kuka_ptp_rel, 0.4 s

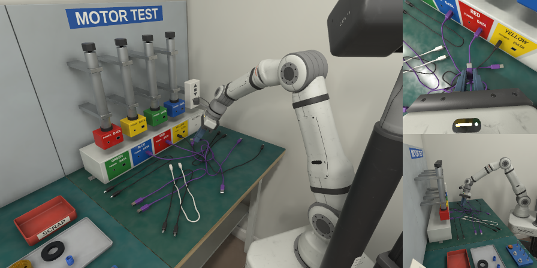R joints -13 24 99 37 47 -83, 607 228 82, 14 49 -86, 96 -30 -1, 14. Torso joints 329. Base. Camera -269 484 616, 83 -26 -49, -30 -95 0

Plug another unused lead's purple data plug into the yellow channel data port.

PTP_REL {A1 -2.01, A2 4.03, A3 -6.28, A4 -10.68, A5 -11.00, A6 33.47}
GRIP(0.0)
